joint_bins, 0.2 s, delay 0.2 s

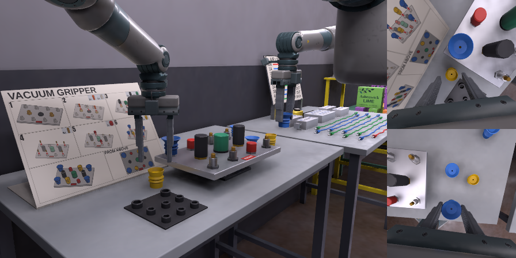R joints 78 56 -95 139 -106 85 -93, 403 -252 141, 0 -1 -100, -6 -100 1, 56. L joints 90 48 -116 116 78 -67 21, 517 257 84, 0 0 -100, -76 -65 0, 65. Torso joints 821. Base. Camera -118 797 340, 66 -72 -21, -74 -68 0

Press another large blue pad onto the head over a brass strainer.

129 105 130 125 132 132 143 92 128 128 128 128 128 128 128 130 128 128 128 128
